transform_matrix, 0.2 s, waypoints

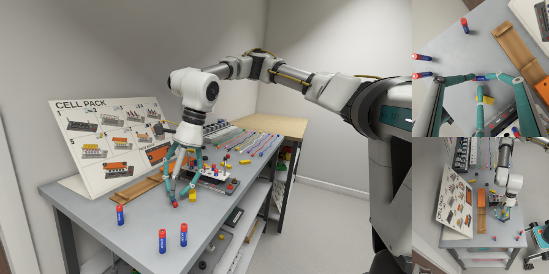R 514 0 36, 18 14 -97, 26 -96 -9, 28, tips 0 -20 200, 18 10 200, -18 10 199. Base. Camera 278 393 325, 35 -90 -27, -93 -37 5
matrix: 0.950 0.257 0.178 0.514 0.234 -0.962 0.140 0.000 0.208 -0.091 -0.974 0.036; gripper: 0.028; thumb: 0.000 -0.020 0.200; index: 0.018 0.010 0.200; middle: -0.018 0.010 0.199
base: 0.000 0.000 0.000

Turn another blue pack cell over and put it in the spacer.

matrix: 0.803 0.481 -0.351 0.525 0.595 -0.636 0.491 -0.008 0.013 -0.603 -0.797 0.041; index: 0.017 0.010 0.200
base: 0.000 0.001 0.000
